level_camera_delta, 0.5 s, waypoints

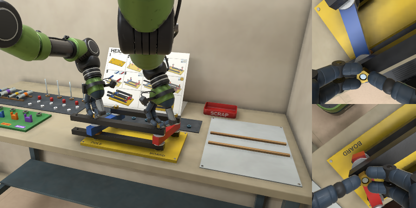R 19 399 780, -5 100 5, -70 -7 72, 7, tips 0 -13 129, 12 11 130, -12 12 130. L -211 399 850, -5 100 6, 57 7 -82, 7, tips 0 14 128, 12 -11 130, -12 -11 130. Base. Camera 496, 1 38 93, 100 -2 0

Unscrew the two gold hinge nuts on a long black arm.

R500500500500389500493t500509495i500493497m500494497 L500500499500389499493t500492496i500506497m500506497 B500500500
